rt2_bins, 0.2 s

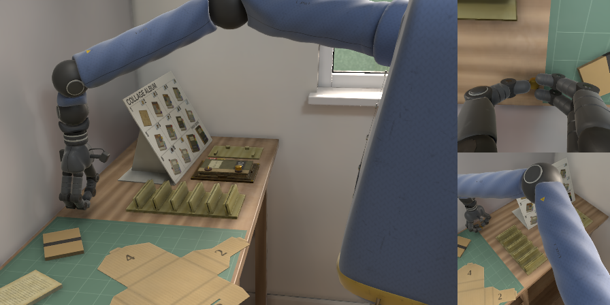R 950 -19 31, 1 0 -100, -33 94 -1, 7, tips 0 -17 159, 15 12 161, -15 12 160. Base. Camera -86 861 654, 51 -79 -35, -85 -53 -2

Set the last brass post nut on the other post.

0 109 108 141 127 128 130 255 128 128 128 128 128 128 128 128 128 128 128 128
